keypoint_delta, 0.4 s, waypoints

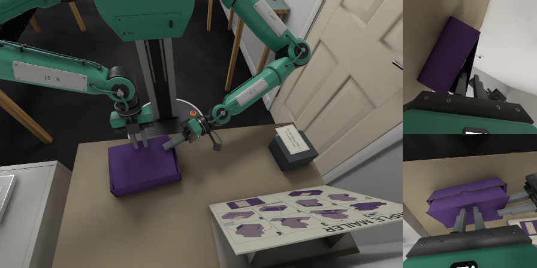R -171 555 328, 7 96 -26, 97 0 26, 18. L -87 577 331, -83 18 -52, 2 -94 -35, 16. Base. Camera 670, 4 83 55, 100 -4 0

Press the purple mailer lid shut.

R500503501496500497504500500 L563482537500504500500496497 B500500500
